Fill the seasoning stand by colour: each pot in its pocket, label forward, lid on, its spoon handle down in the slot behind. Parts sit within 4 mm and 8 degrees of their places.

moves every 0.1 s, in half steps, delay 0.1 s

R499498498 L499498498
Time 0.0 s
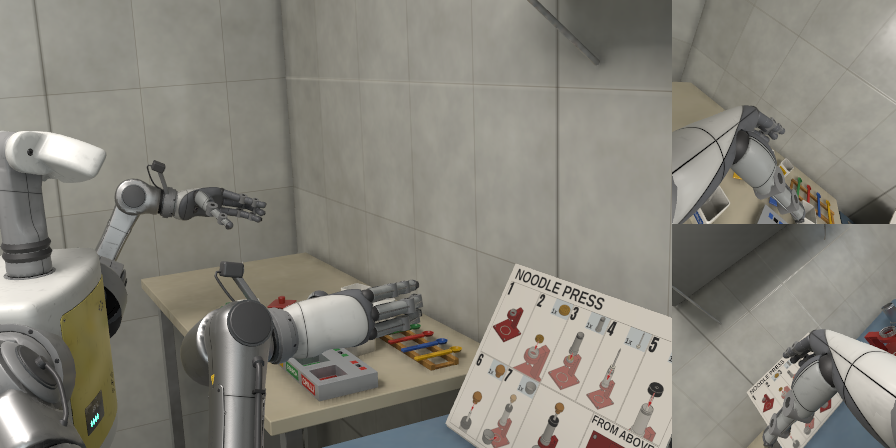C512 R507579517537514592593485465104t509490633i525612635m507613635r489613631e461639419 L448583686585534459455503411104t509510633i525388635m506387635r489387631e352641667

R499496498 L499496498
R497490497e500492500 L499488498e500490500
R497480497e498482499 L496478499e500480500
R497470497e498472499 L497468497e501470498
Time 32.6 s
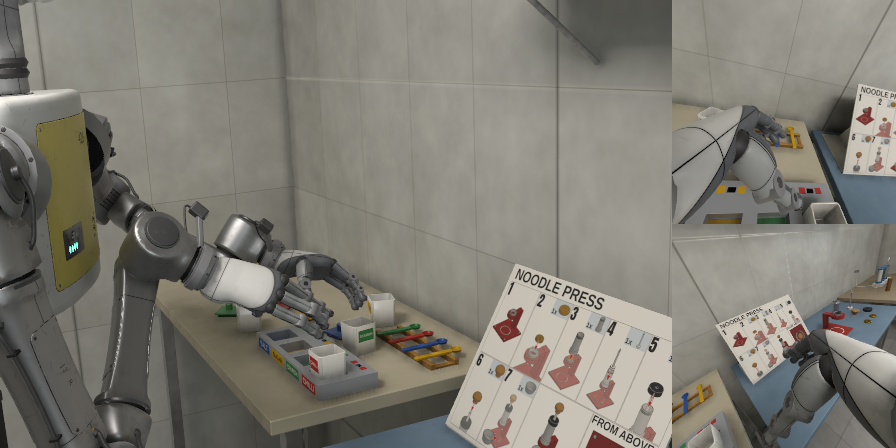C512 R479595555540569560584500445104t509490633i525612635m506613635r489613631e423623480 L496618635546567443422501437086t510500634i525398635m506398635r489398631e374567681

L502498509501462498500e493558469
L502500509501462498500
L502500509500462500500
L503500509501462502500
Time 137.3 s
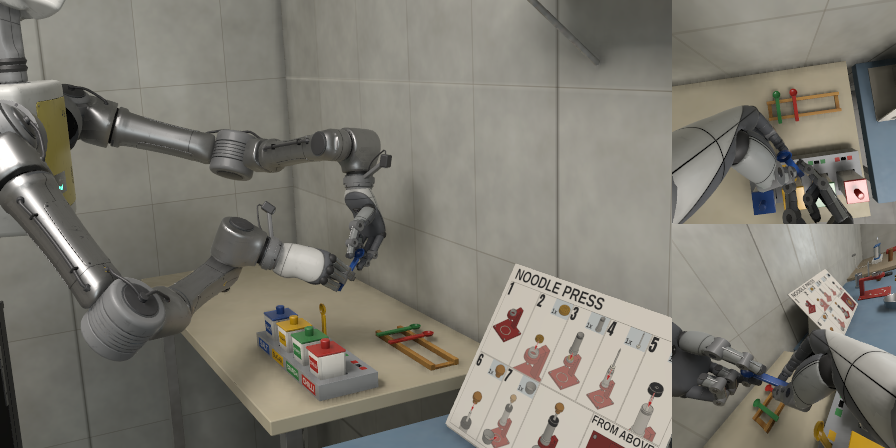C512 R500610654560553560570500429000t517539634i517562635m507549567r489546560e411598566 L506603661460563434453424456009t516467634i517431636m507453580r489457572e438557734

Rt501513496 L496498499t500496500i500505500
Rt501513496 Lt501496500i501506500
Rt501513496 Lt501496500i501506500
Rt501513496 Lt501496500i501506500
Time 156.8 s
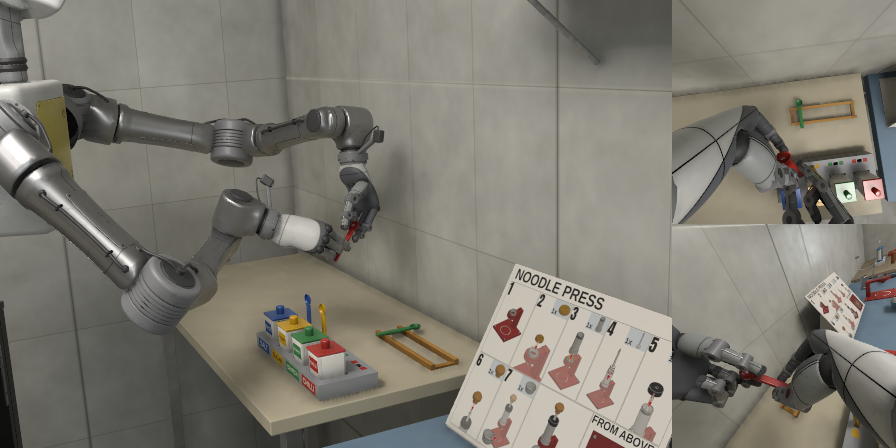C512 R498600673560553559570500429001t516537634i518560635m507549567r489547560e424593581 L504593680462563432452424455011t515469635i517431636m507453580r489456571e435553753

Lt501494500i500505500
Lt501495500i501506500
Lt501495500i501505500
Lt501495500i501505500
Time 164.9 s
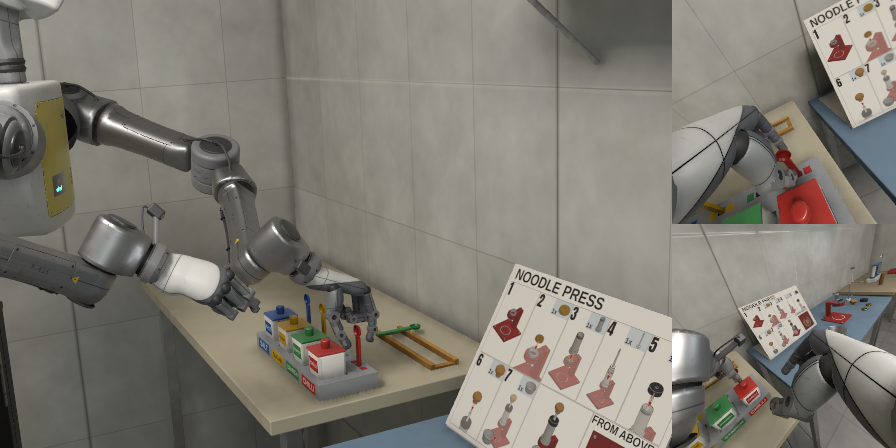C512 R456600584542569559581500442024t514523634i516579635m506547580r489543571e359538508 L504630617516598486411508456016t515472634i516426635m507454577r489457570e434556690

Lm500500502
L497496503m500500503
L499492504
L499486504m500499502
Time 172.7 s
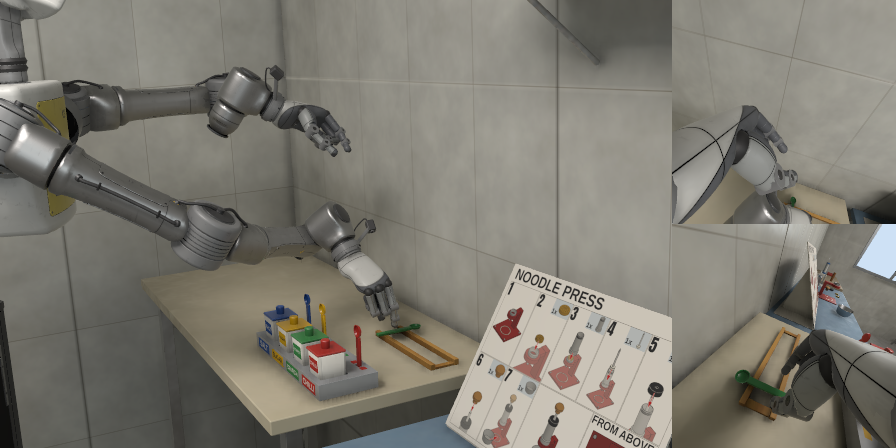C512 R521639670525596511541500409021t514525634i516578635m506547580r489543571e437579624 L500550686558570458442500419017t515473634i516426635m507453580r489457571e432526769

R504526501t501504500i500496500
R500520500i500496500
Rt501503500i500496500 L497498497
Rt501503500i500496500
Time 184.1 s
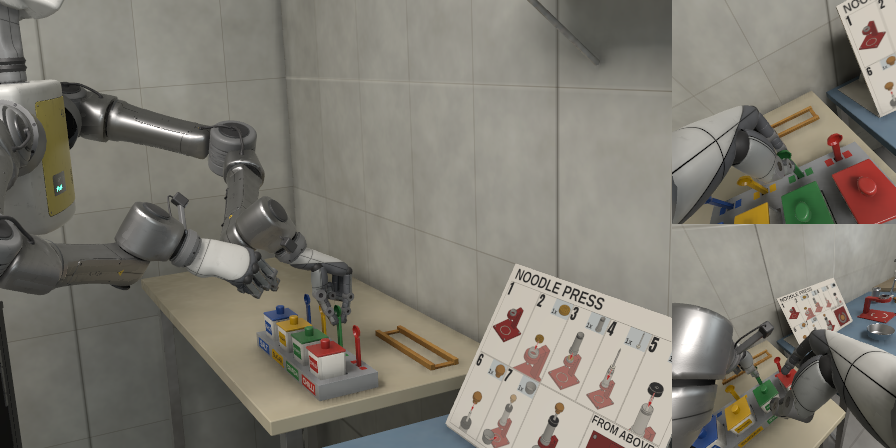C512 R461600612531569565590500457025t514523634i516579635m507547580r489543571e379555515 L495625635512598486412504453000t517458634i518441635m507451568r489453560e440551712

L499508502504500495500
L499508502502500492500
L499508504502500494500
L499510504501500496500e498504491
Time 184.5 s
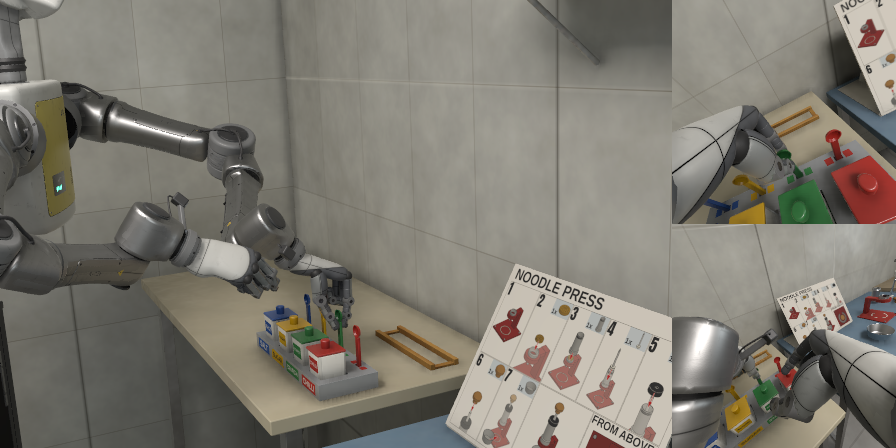C512 R461600612531569565590500457025t514523634i516579635m507547580r489543571e379555515 L496627635515598488411509454000t517458634i518441635m507451568r489453560e440553710

L499510504
L498504501
hold
hold
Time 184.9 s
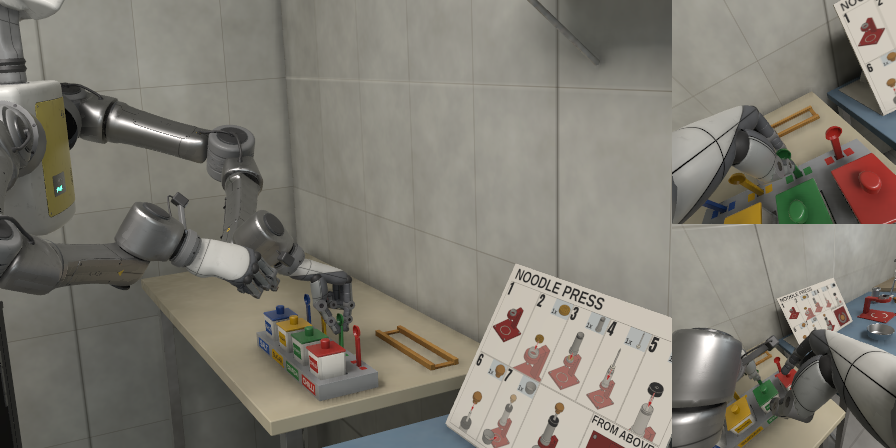C512 R461600612531569565590500457025t514523634i516579635m507547580r489543571e379555515 L496629635516598489412510454000t517458634i518441635m507451568r489453560e440553710

Lt501490497i502510496
Lt501495498i501505498
Lt500501500i499500500
Li499500500
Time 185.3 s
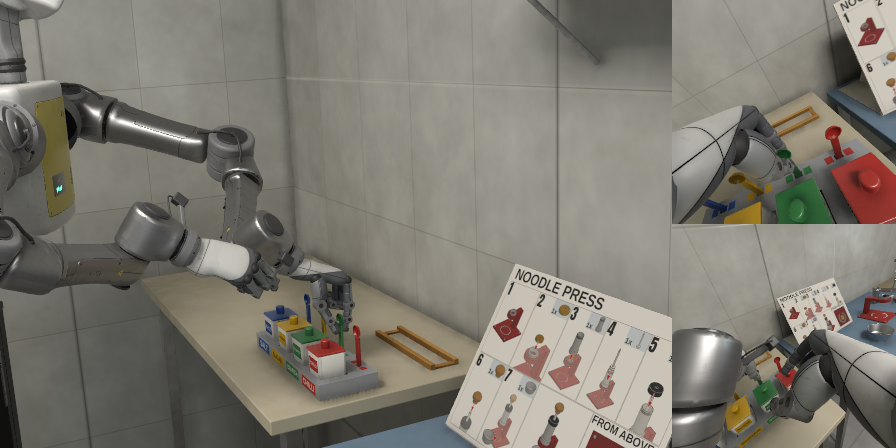C512 R461600612531569565590500457025t514523634i516579635m507547580r489543571e379555515 L496629635516598489412509454000t517458634i518440635m507451568r489453560e440553710

Lt500501500i500499500
Lt500501500
Lt500502500i500499500
Lt499506500i499494500m500500501r500501501
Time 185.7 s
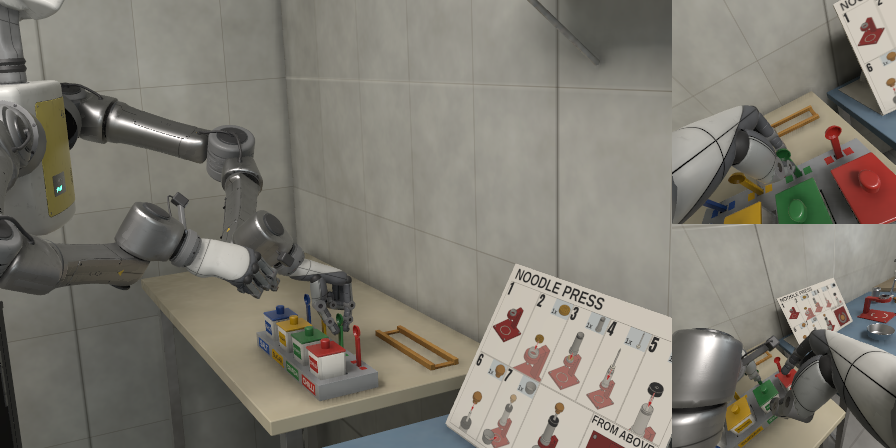C512 R461600612531569565590500457025t514523634i516579635m507547580r489543571e379555515 L496629635516598489412510454000t517460634i518439636m507452568r489453560e440553710

Lt499509500i499491500m500502504r500502505
Lt498511500i499489500m500501508r500503507
Lt499507500m500500505r500503507
Lm500500503r500501506
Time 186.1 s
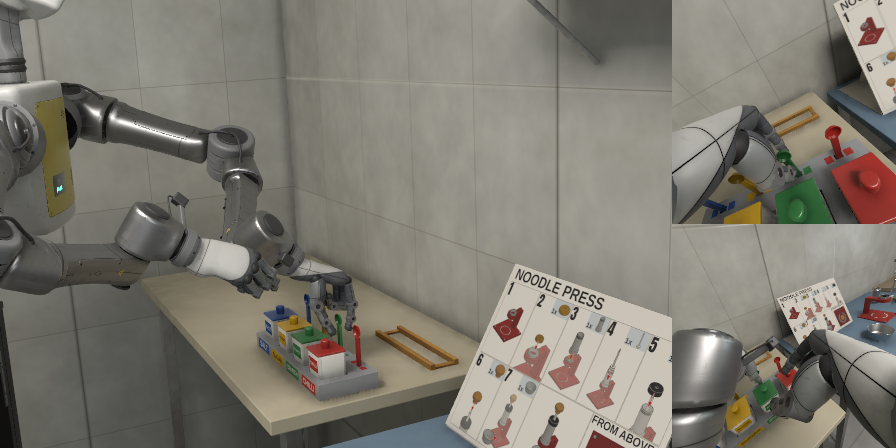C512 R461600612531569565590500457025t514523634i516579635m507547580r489543571e379555515 L496629635516598489412510454013t515470634i517429636m507453574r489456566e440553710

Lt500501500m500500502
hold
Lm500500502r500500501
Lm500500502
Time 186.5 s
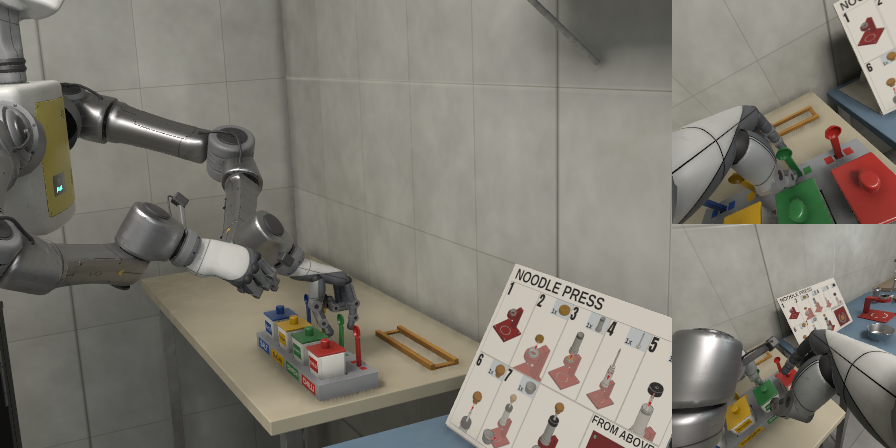C512 R461600612531569565590500457025t514523634i516579635m507547580r489543571e379555515 L496629635516598489412510454016t515472634i516427636m507453576r489456570e440553710

L499496502m500500502
L499492502m499500502
L499488502m499500502
L499482504
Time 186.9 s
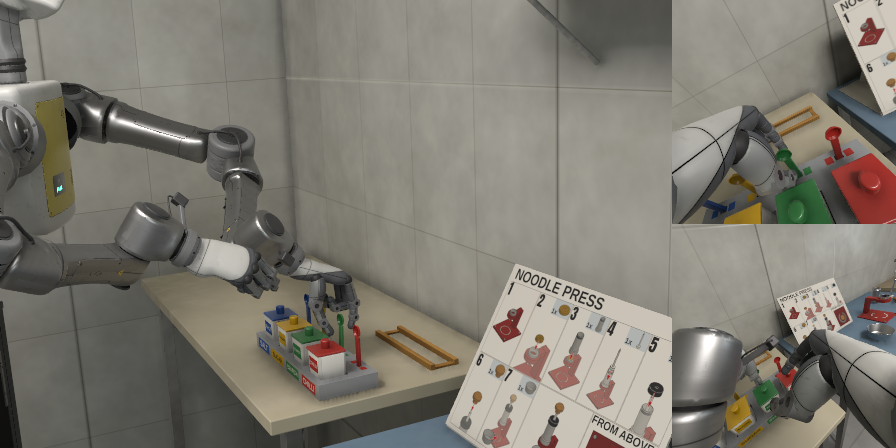C512 R461600612531569565590500457025t514523634i516579635m507547580r489543571e379555515 L496629635516598489412510454016t515472634i516426636m507453578r489456571e440553710

L499472504
L499462502m500500501
L499454502
L499450504e508470500
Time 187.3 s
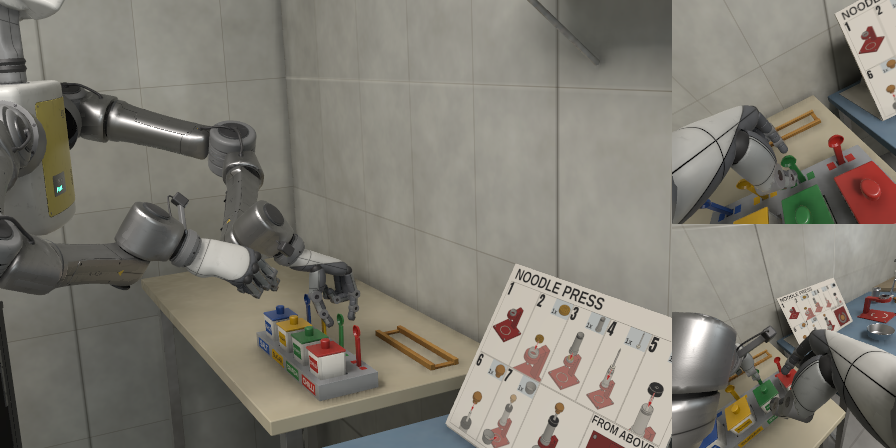C512 R461600612531569565590500457025t514523634i516579635m507547580r489543571e379555515 L496622635516598489412510454016t515472634i517426636m506453580r489456571e441549712

L497452503e507468504
L494460505e506476502
L492466506e505482506
L494476505
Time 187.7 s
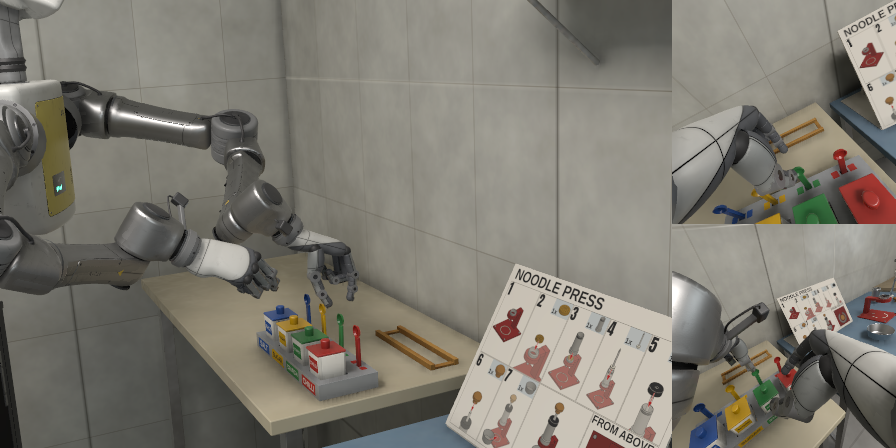C512 R461600612531569565590500457025t514523634i516579635m507547580r489543571e379555515 L496613635517598489412510454016t515472634i517426636m506453580r489456571e442543714

L495490503
hold
hold
L485484508t500502500i500498500
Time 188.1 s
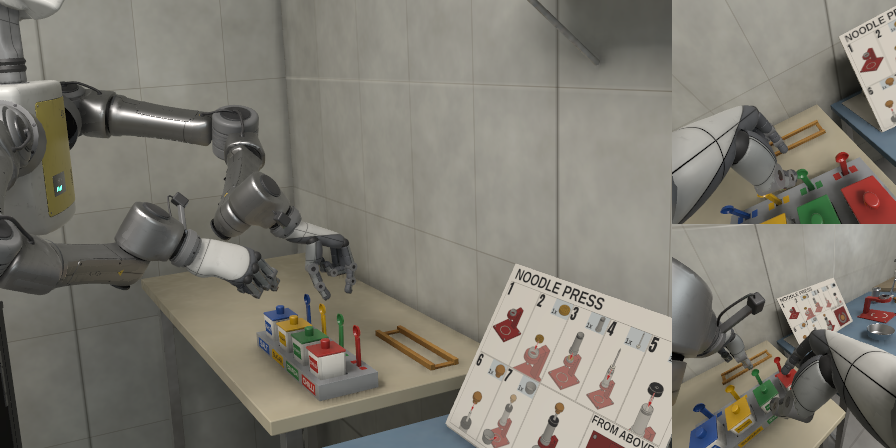C512 R461600612531569565590500457025t514523634i516579635m507547580r489543571e379555515 L495611636516598489412510454016t515472634i517426636m506453580r489456571e443543714

L471468514t499506500i500495500
L454452520t499509500i500492500
L441442524t498510500i499490500e505468531
L436440525t498510500i499490500e505462531
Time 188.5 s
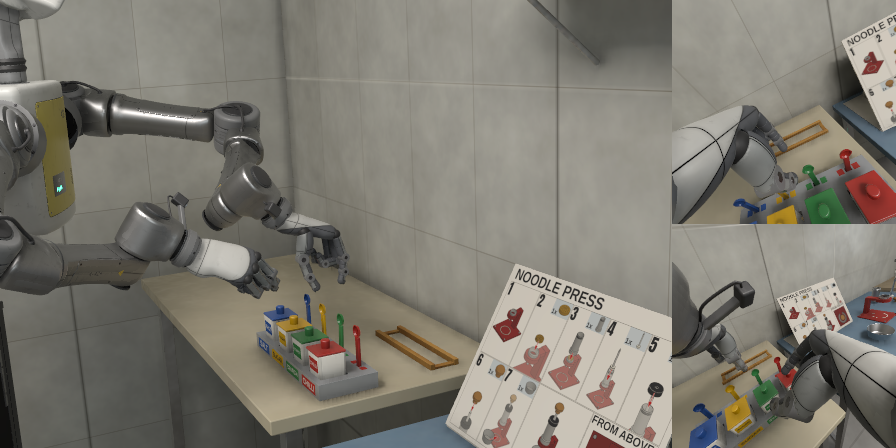C512 R461600612531569565590500457025t514523634i516579635m507547580r489543571e379555515 L490606638517598488412510454024t514477634i517421636m506453580r489456571e443540718

L441448524
L459472517
L479494508t500501500
L491504503
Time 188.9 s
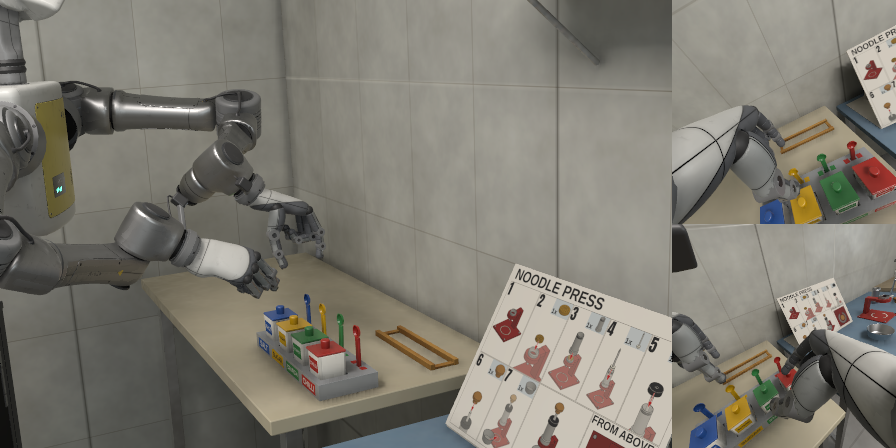C512 R461600612531569565590500457025t514523634i516579635m507547580r489543571e379555515 L478596643517598488412510454038t512487634i516412636m506453580r489456571e444534725

L495502503
hold
hold
R497498503
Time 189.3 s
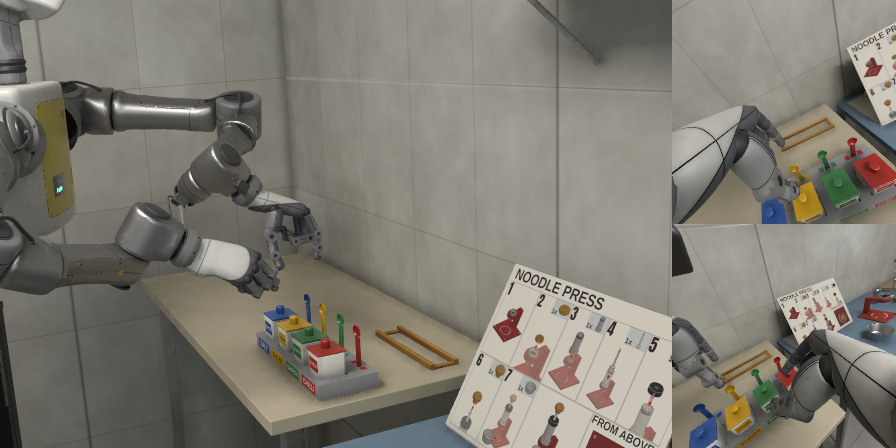C512 R461600612531569565590500457025t514523634i516579635m507547580r489543571e379555515 L478597643516598489412510454038t512487634i516412636m506453580r489456571e444535725

hold
hold
hold
hold
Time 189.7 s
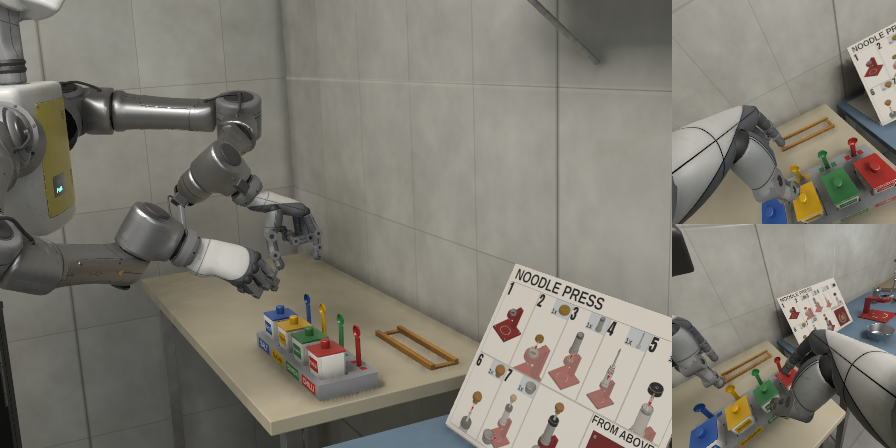C512 R461600612531569565590500457025t514523634i516579635m507547580r489543571e379556515 L478597643516598489412510454038t512487634i516412636m506453580r489456571e444535725

hold
hold
hold
hold
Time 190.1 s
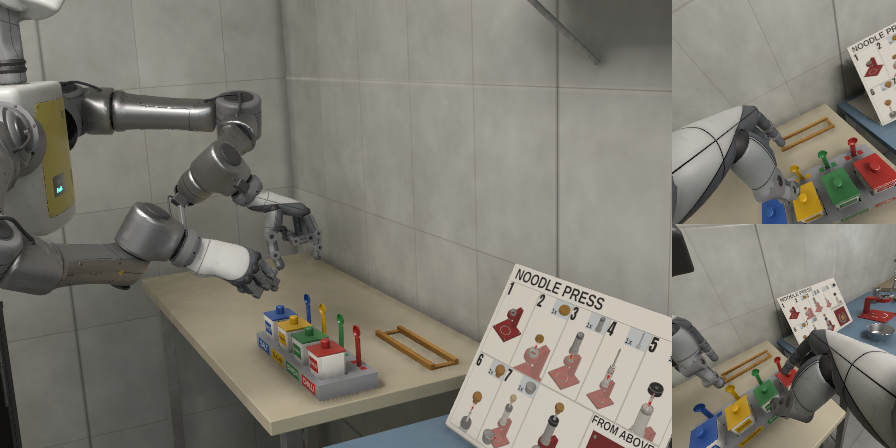C512 R461600612531569565590500457025t514523634i516579635m507547580r489543571e379556515 L478597643516598489412510454038t512487634i516412636m506453580r489456571e444535725

done
